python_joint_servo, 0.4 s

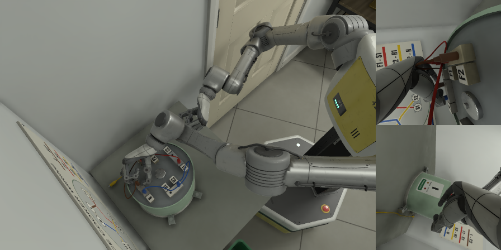R joints 15 48 -34 124 38 -29 -66, 630 -171 879, 92 12 -38, -13 99 0, 13, tips 16 30 122, 18 72 124, 7 47 80, -11 43 71. L joints 95 7 -117 57 53 -78 55, 820 32 924, 18 82 -55, -98 22 0, 11, tips 16 -31 122, 18 -70 124, 7 -47 81, -11 -43 71. Torso joints 682. Base. Camera 682 291 1820, -7 -44 -90, -98 21 -2
right.servo_j([0.268, 0.829, -0.593, 2.158, 0.671, -0.514, -1.144])
right.gripper.move(0.013)
right.move_thumb(0.016, 0.030, 0.122)
right.move_index(0.018, 0.072, 0.124)
right.move_middle(0.007, 0.047, 0.080)
right.move_ring(-0.011, 0.043, 0.071)
left.servo_j([1.657, 0.125, -2.043, 1.000, 0.926, -1.357, 0.964])
left.gripper.move(0.011)
left.move_thumb(0.016, -0.031, 0.122)
left.move_index(0.018, -0.070, 0.124)
left.move_middle(0.007, -0.047, 0.081)
left.move_ring(-0.011, -0.043, 0.071)
torso.move(0.682)
base.move(0.000, 0.000, 0.000)

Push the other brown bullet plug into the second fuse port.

right.move_thumb(0.017, 0.029, 0.122)
right.move_index(0.018, 0.072, 0.123)
right.move_ring(-0.011, 0.043, 0.072)
left.servo_j([1.659, 0.122, -2.041, 0.994, 0.928, -1.357, 0.960])
left.gripper.move(0.001)
left.move_thumb(0.018, -0.039, 0.122)
left.move_index(0.019, -0.062, 0.124)
